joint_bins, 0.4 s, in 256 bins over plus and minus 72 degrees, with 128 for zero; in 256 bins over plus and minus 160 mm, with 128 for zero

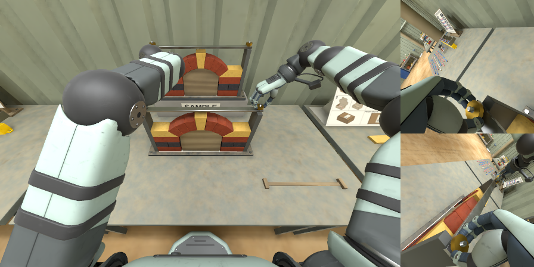R joints 135 28 24 59 -6 -83 -87, 564 -237 287, 1 0 -100, -4 100 0, 21, tips 12 22 104, 19 56 105, 4 55 104, -8 34 53. L joints 138 -17 4 62 71 -61 31, 565 226 286, -1 0 -100, -11 -99 0, 21, tips 12 -22 104, 20 -57 105, 5 -57 104, -8 -34 53. Torso joints 722. Base. Head 0 48. Camera 137 -3 603, 67 0 -75, 0 -100 0

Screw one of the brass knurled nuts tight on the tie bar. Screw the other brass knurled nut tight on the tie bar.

128 128 128 127 128 128 128 23 127 118 133 129 133 130 129 133 130 128 128 126 151 156 155 170 100 175 113 22 127 133 130 128 126 129 128 126 129 128 128 126 128 128 128 128 128 128
